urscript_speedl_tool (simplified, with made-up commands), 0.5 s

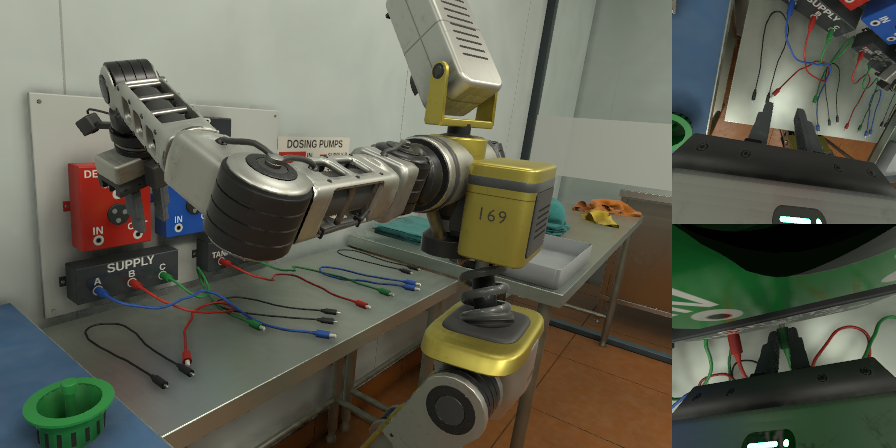R -194 374 1137, -36 89 29, 63 0 77, 15. L -271 181 692, -5 92 39, 54 -31 79, 31. Base. Camera 460, 2 24 97, 100 -8 0

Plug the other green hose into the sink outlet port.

right: speedl(in_tool([-0.003, -0.001, 0.000, 0.00, 0.00, 0.00]), a=5)
right: rq_move(255)
left: speedl(in_tool([0.000, 0.000, 0.000, 0.00, 0.00, 0.00]), a=5)
left: rq_move(184)
set_base([0.000, 0.000, 0.000])
